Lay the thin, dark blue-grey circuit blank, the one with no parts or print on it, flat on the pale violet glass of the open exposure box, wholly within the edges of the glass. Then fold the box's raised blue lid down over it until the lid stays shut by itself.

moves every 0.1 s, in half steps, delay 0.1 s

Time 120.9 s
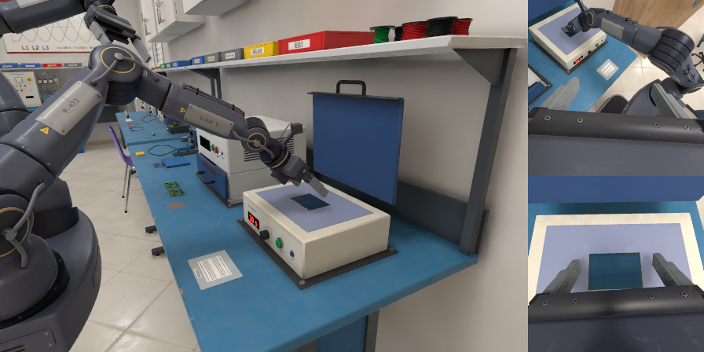C518 R529572450564571529549491413110e424495412 L414483464555568452455476414110e315468458

R502434496477484472460
R502436496477484472460
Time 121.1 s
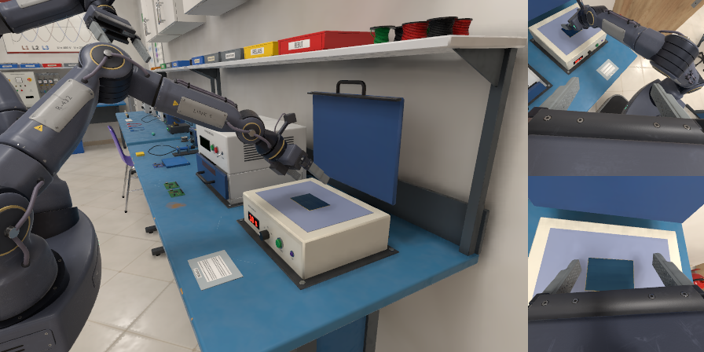C518 R529565450570566526552478417110e420494413 L414483464555568452455476414110e315468458

R502436496477486472500
R503438498477486472460
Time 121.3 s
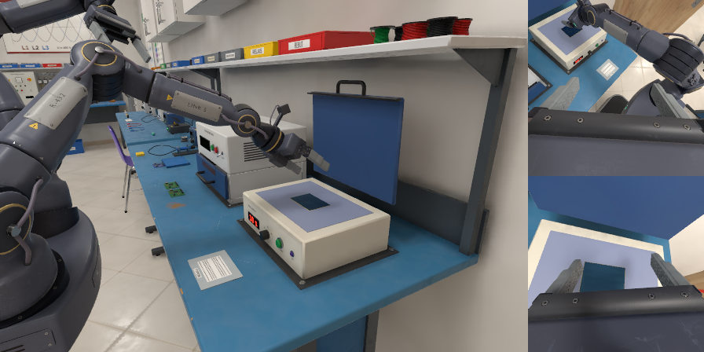C518 R530560450574563526554469421104e416493413 L414483464555568452455476414110e315468458

R503436498476484470460
R505438497477484472460
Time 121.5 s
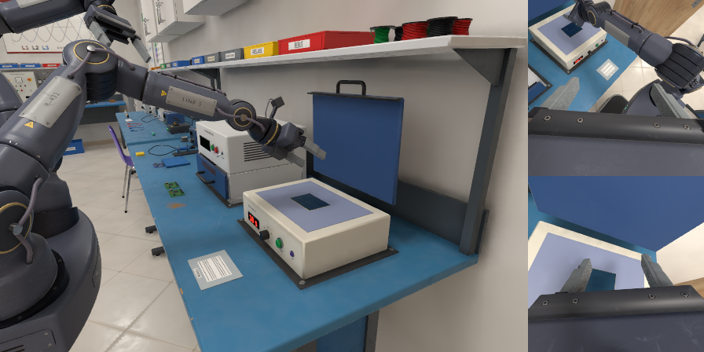C518 R530552450580556524554454429070e413493414 L414483464555568452455476414110e315468458

R506438499477486472460
R507440500477486472460
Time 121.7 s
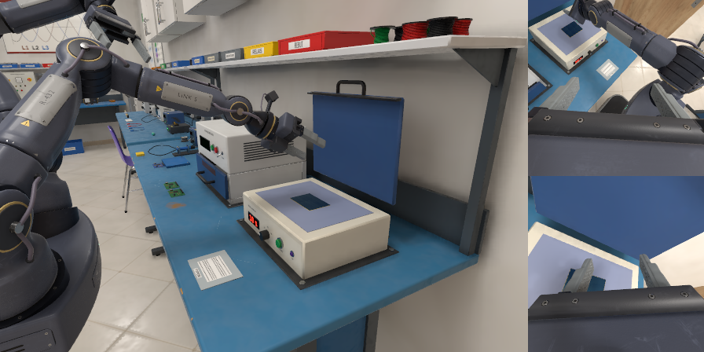C518 R531547450583551524553445435070e410491413 L414483464555568452455476414110e315468458

R506440503476484470472
R507438500477484472500
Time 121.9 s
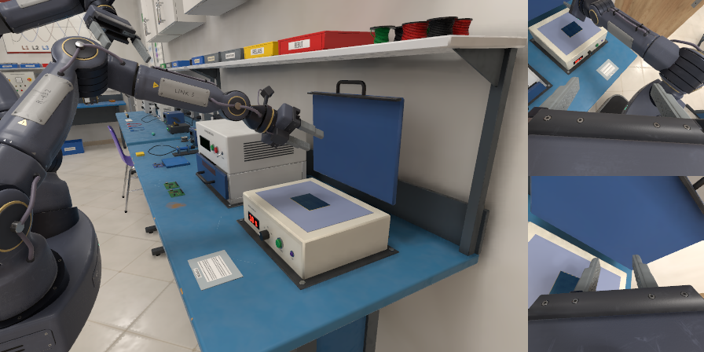C518 R532539450587543525549432445041e409491414 L414483464555568452455476414110e315468458

R508440502477486472500
R509438504477486472500
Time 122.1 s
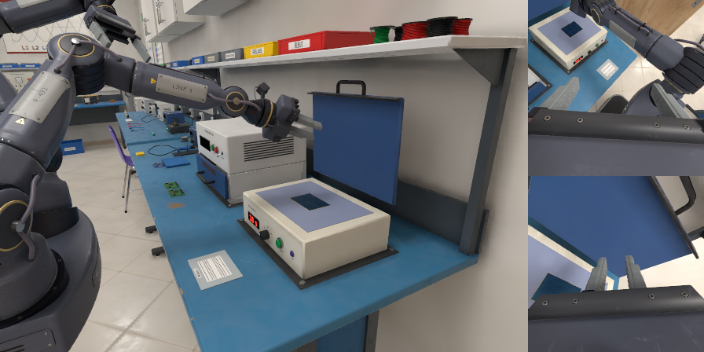C518 R532534451589538526546425452028e408489412 L414483464555568452455476414110e315468458

R510440506477484472500
R513438506477484472500
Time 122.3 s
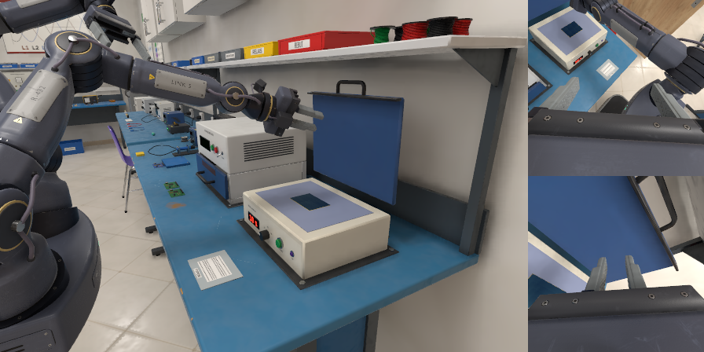C518 R534527451591529528539415463028e408488412 L414483464555568452455476414110e315468458

R516440507477484472500
R519440510477484472500
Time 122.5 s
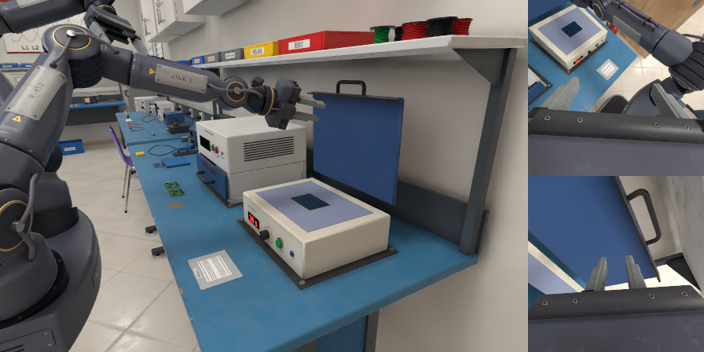C518 R535520452592523532532409473028e409486410 L414483464555568452455476414110e315468458

R525444511479484471500
R531446517479484471500
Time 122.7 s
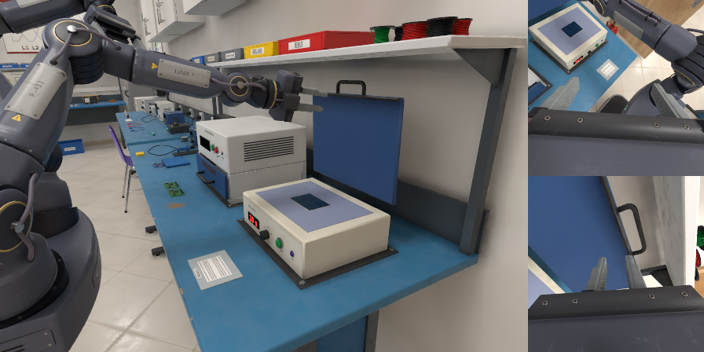C518 R537514453592516535523404483028e411484408 L414483464555568452455476414110e315468458

R542456520481486474500
R551468524483488478500
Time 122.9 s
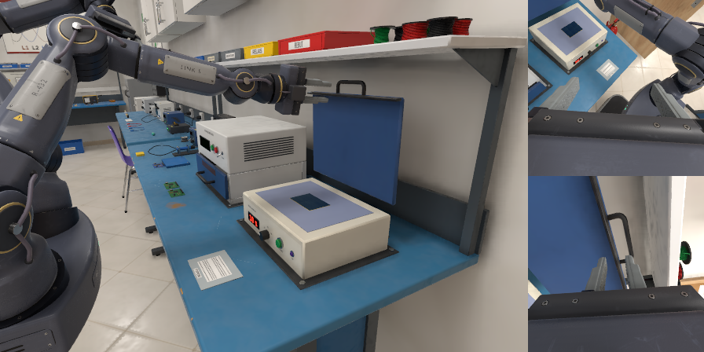C518 R540509455591509539514401492028e415483406 L414483464555568452455476414110e315468458

R556486525488492486500
R553496525
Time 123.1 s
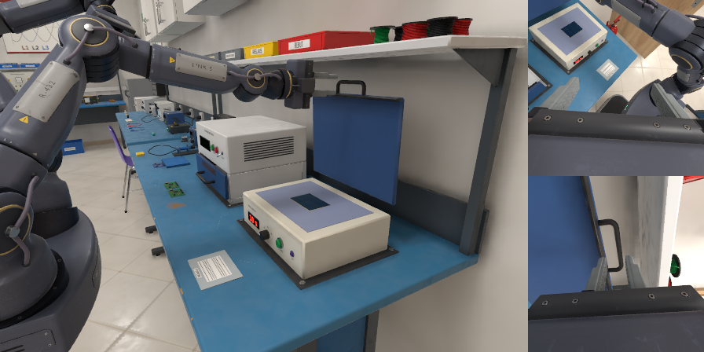C518 R546505458590505543505400499028e422484405 L414483464555568452455476414110e315468458

R547500521
R541500518503500501472
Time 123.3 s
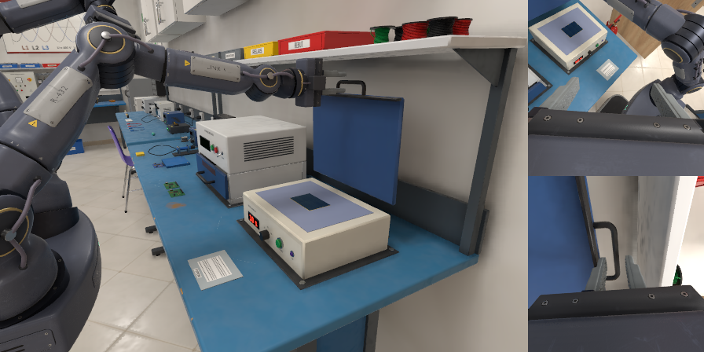C518 R550505461590504544503400502028e428488405 L414483464555568452455476414110e315468458

R531500514
R521500509
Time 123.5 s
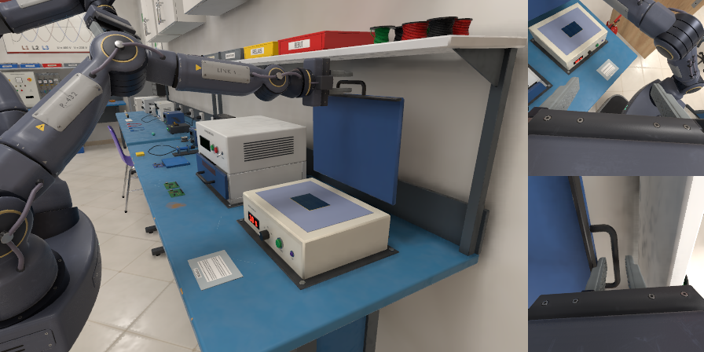C518 R556505464590504544503400502028e432492406 L414483464555568452455476414110e315468458

hold
R501500497
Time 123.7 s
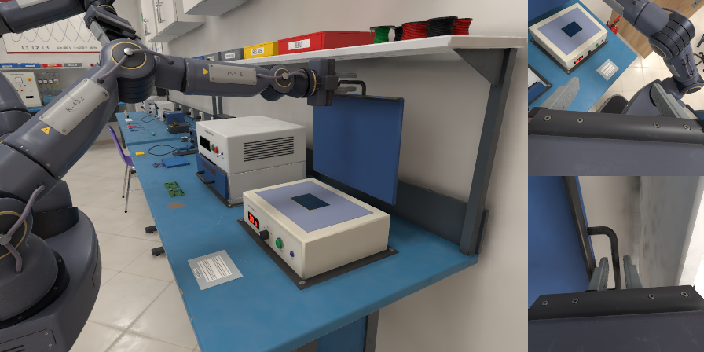C518 R559505465590504544503400501015e435494406 L414483464555568452455476414110e315468458

hold
hold
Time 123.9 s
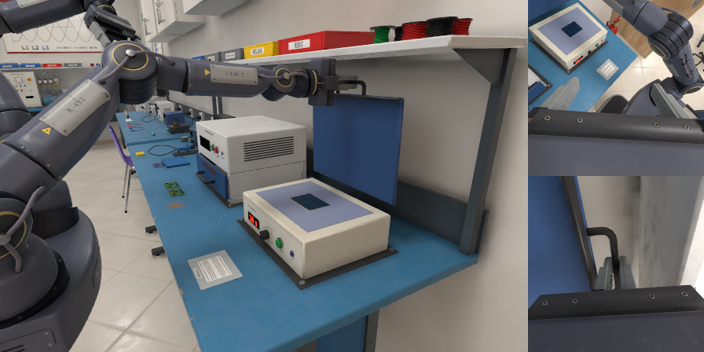C518 R559505465590503544503400501010e435495406 L414483464555568452455476414110e315468458

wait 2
R488500491
R471502482
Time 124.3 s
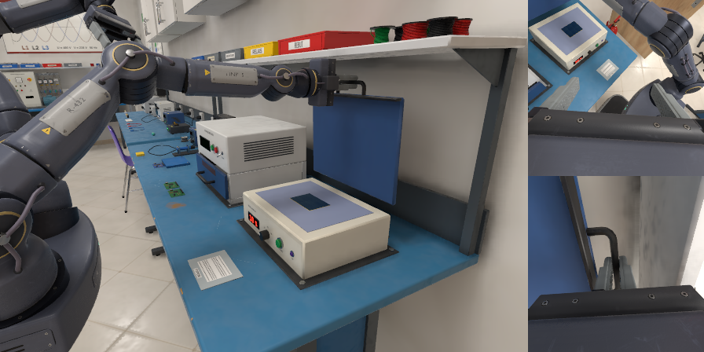C518 R559505465590503544503400501010e435495406 L414483464555568452455476414110e315468458

R442506467498500504500
R417514456495500507500e423438487
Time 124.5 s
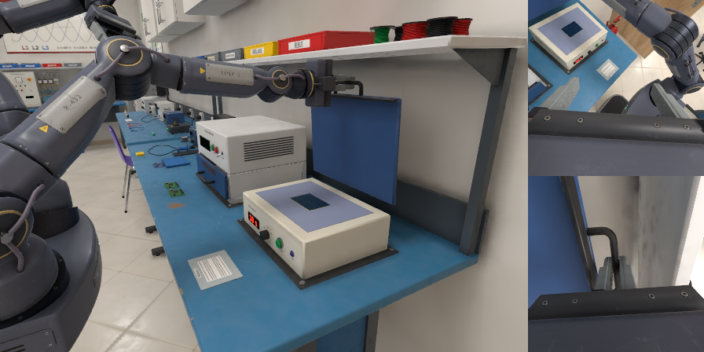C518 R556505463590503544502400501010e433493406 L414483464555568452455476414110e315468458

R405524451494500510500e416440482
R405534451492502514500
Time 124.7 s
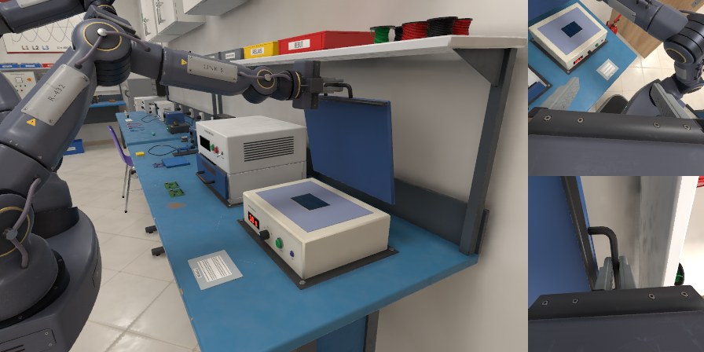C518 R546507459589506545505400502010e425486404 L414483464555568452455476414110e315468458

R405544451490502519500
R408552452490500522500
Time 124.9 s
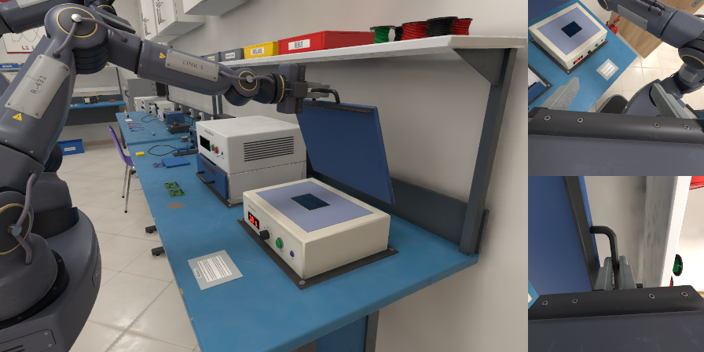C518 R539509455589509544508400504010e417480402 L414483464555568452455476414110e315468458

R415562457488500523500
R415570457487500526500
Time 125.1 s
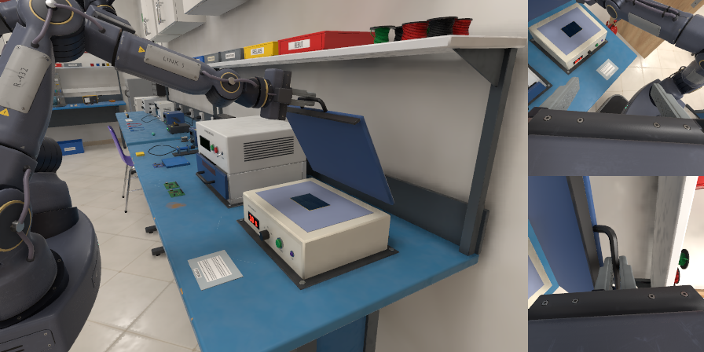C518 R527515449588519544517402508010e410475398 L414483464555568452455476414110e315468458

R421580460485500530500
R428586463485500530500
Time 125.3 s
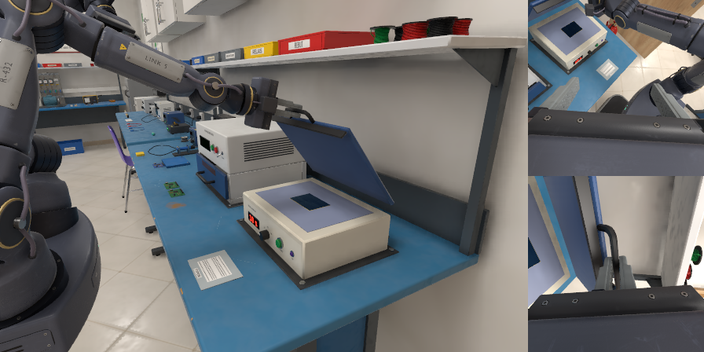C518 R518522445586528542525404512009e404471394 L413483464555568452455476414110e315468458

R434594466486500529500
R439598470487500526500
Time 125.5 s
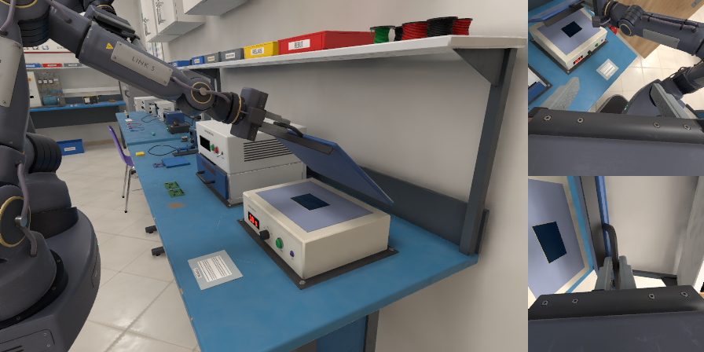C518 R511531441583538541534408517009e401469391 L413483464555568452455476414110e315468458

R446602474487500526500
R455602478487500526500
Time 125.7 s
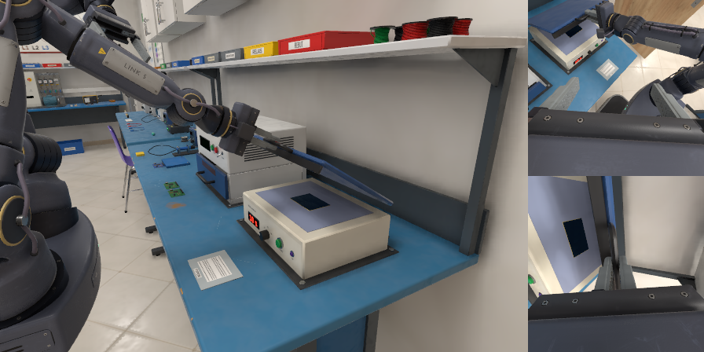C518 R504541438579547539542412520010e399468390 L414483464555568452455476414110e315468458

R459608482488500523500
R468608484490500519500
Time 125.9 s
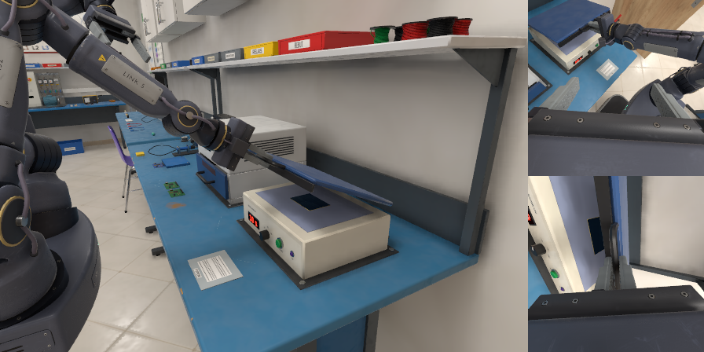C518 R501549436576553537547415523010e400468390 L414483464555568452455476414110e315468458

R475600489493500516500e530526536
R483588494495500512500e529530539
